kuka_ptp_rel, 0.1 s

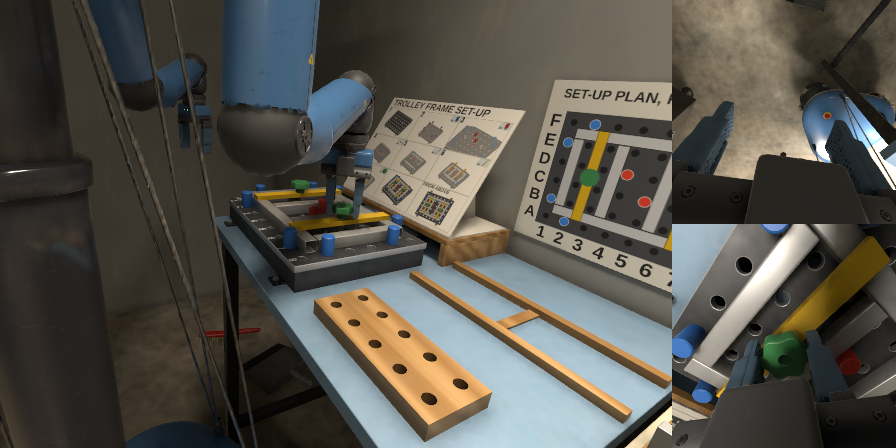R joints -16 -12 117 0 -105 168, 349 -140 106, 0 0 -100, -47 88 0, 43. L joints 35 13 94 0 -107 -35, 433 464 132, 0 0 -100, 0 -100 0, 94. Torso joints 832. Base. Camera -244 -519 331, 78 52 -34, 58 -81 9

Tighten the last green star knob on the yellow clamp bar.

R: PTP_REL {A1 -0.02, A2 -0.02, A3 0.01, A4 -0.02, A5 0.02, A6 -1.18}
R: GRIP(33.3)
